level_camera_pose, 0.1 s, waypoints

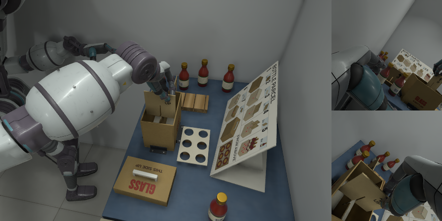R -12 528 587, 31 95 -2, 22 -5 97, 0, tips 22 47 153, 30 66 154, 6 66 154. L -312 631 946, 47 28 -84, -88 24 -41, 119, tips 21 13 152, 30 -130 154, 6 -130 154. Camera 776, -2 72 70, 100 3 0
R497632397531595498522495597000t500500500i500500500m500500500 L422658486547528416412524459119t500500500i500500500m500500500

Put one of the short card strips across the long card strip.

R497642397530595497524495597001t501512496i499492497m500494497
